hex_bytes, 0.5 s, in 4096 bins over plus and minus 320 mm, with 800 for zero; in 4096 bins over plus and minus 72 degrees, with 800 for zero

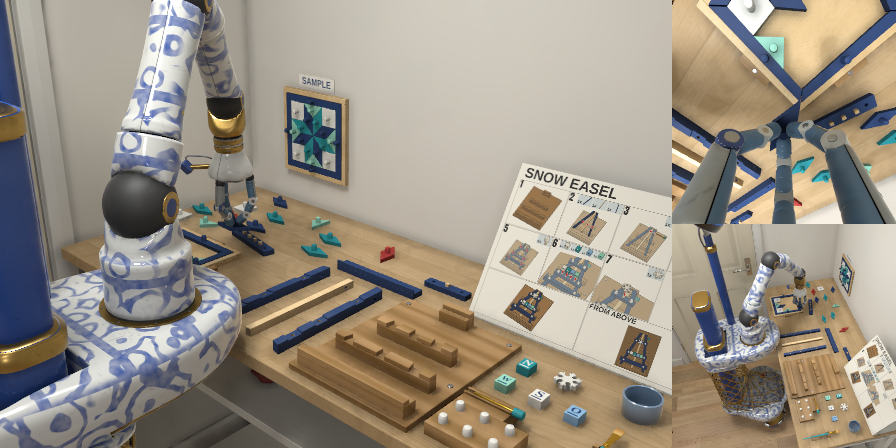R -216 589 1496, 1 100 0, 46 -1 89, 8, tips 0 -13 146, 11 6 146, -9 5 147. Base. Camera 696, 0 37 93, 100 0 0

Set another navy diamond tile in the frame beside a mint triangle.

A2974193B7FE7FB79BFFF800800800800800800800800800800800800
